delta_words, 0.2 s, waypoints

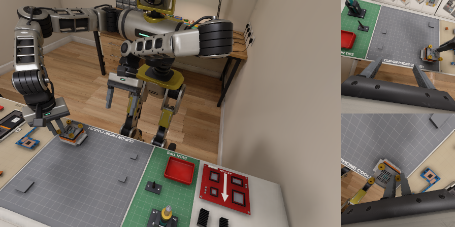R -346 504 370, 0 100 0, -81 0 -59, 14. L -133 428 432, -15 82 -55, -96 2 30, 84. Base. Camera 571, 9 70 71, 99 -13 0

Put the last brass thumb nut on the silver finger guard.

R down 2 cw 29 close 6 L left 49 down 27 near 1 tipnear 8 ccw 1 tipleft 3 B500500500
